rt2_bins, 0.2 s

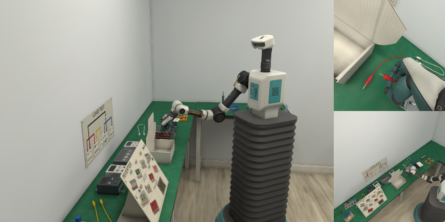R 547 -360 78, -10 18 -98, 88 -44 -17, 0, tips 18 38 105, 19 58 107, 6 44 63, -10 43 56, -22 41 51. Base. Camera 1325 1625 920, -35 -89 -30, -93 37 -1

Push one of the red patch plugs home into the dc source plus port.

0 127 131 128 123 133 85 255 128 128 128 128 128 128 128 128 128 128 128 128 128 128 128 128 128 128
